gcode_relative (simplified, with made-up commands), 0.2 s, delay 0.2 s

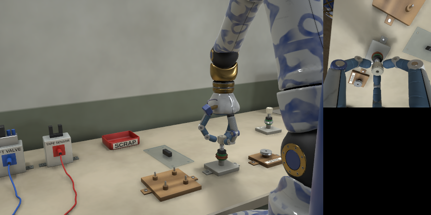R 442 -124 87, 0 0 -100, 100 -10 0, 30, tips 0 -23 133, 19 12 133, -20 11 133. Base. Camera -187 387 379, 87 -44 -23, -45 -89 -3

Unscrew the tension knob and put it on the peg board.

G91 G1 X0.2 Y0.1 Z-0.1 A0.0 B0.0 C-21.9 S29.5
